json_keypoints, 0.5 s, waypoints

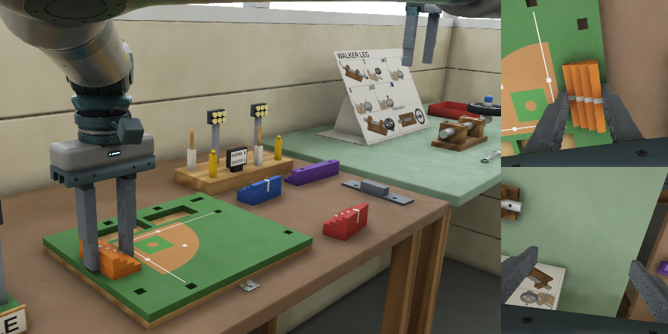R 472 -500 266, 0 0 -100, 0 100 0, 128. L 524 426 36, 0 0 -100, 8 100 0, 43. Base. Camera -19 803 367, 59 -75 -29, -78 -63 4
{"right": {"points": [472.1, -500.0, 386.4, 471.9, -573.9, 266.4, 471.9, -425.9, 266.5]}, "left": {"points": [523.9, 425.9, 156.5, 526.7, 457.5, 36.5, 521.4, 394.4, 36.5]}, "base": [0.0, 0.0, 0.000]}

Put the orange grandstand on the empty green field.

{"right": {"points": [471.8, -500.1, 386.5, 471.7, -574.0, 266.5, 471.7, -426.0, 266.6]}, "left": {"points": [524.3, 425.9, 157.2, 527.6, 465.1, 37.3, 521.1, 387.1, 37.1]}}
